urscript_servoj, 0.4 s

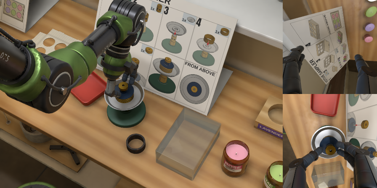R joints -23 17 60 3 -110 5, 472 -49 127, 11 4 -99, 94 31 11, 35, tips 0 -27 145, 12 25 147, -12 26 147. L joints 41 1 105 -28 -108 -46, 383 547 280, 34 29 -89, -94 11 -33, 126, tips 0 75 145, 12 -74 147, -12 -74 147. Torso joints 819. Base. Camera 39 -726 1154, 35 48 -80, 77 -64 -4
servoj([-0.3995, 0.2943, 1.0443, 0.0558, -1.9170, 0.0830]) # right
rq_move(185) # right
set_thumb([0.000, -0.027, 0.145]) # right
set_index([0.012, 0.025, 0.147]) # right
set_middle([-0.012, 0.026, 0.147]) # right
servoj([0.7180, 0.0202, 1.8268, -0.4802, -1.8809, -0.8054]) # left
rq_move(0) # left
set_thumb([0.000, 0.075, 0.145]) # left
set_index([0.012, -0.074, 0.147]) # left
set_middle([-0.012, -0.074, 0.147]) # left
set_torso([0.819])
set_base([0.000, 0.000, 0.0000])

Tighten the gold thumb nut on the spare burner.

servoj([-0.4959, 0.2344, 1.1296, -0.4763, -1.7166, -0.9352]) # right
rq_move(184) # right
set_thumb([0.000, -0.026, 0.145]) # right
set_base([0.000, 0.000, -0.0004])
